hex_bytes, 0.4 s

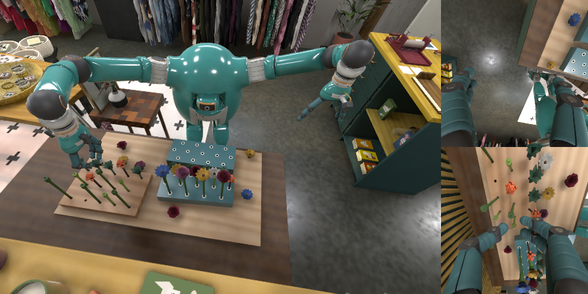R -395 573 373, 0 100 0, 15 0 99, 19, tips 0 -19 145, 12 17 146, -12 17 146. L 388 500 537, 0 100 0, -100 0 -7, 126, tips 0 75 145, 12 -74 147, -12 -74 147. Base. Camera 823, 4 79 61, 100 -5 0

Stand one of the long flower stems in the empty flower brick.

81D7A4890800800800D4C800800800800800800800800800800800800800800800000800800800800800800800800800800800800
